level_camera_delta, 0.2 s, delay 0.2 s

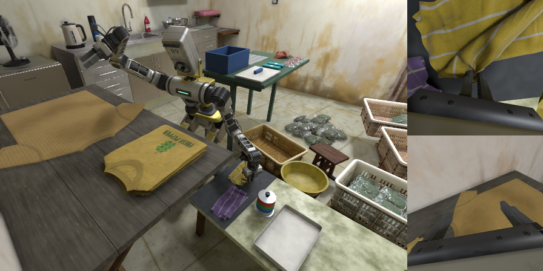R -544 253 978, -75 46 -48, -54 -1 84, 110. L 275 986 926, 0 100 0, 93 0 38, 12. Base. Camera 1003, -1 56 83, 100 2 0

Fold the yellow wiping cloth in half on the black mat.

R500500500 L491502498500501500494
